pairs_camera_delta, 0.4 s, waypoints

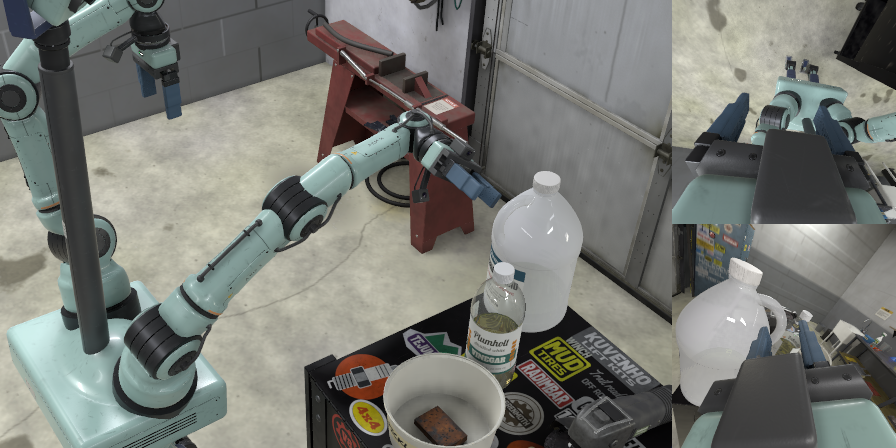R 251 -52 1462, 46 55 -70, -71 -24 -66, 41. L -338 -239 1655, 0 78 62, 59 50 -63, 94. Camera 2138, 0 -79 -62

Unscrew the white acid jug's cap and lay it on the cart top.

R: position x=+29 y=+35 z=-41 rotation rx=+0.0 ry=+2.3 rz=+1.8 | L: position x=+0 y=+0 z=+0
